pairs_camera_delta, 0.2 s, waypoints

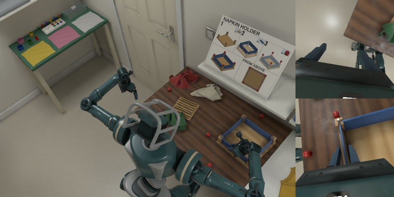R 513 298 1660, -28 13 95, 76 -57 31, 26. L -125 -28 1850, 14 61 78, 80 40 -45, 110. Base. Camera 2369, -14 -61 -78

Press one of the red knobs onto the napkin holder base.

R: position x=-3 y=-16 z=-19 rotation rx=-0.3 ry=+0.1 rz=-0.2 | L: position x=+0 y=+0 z=+0 rotation rx=-0.1 ry=+0.3 rz=-0.2 | base forward=-1 left=+0 turn_left=+0.0
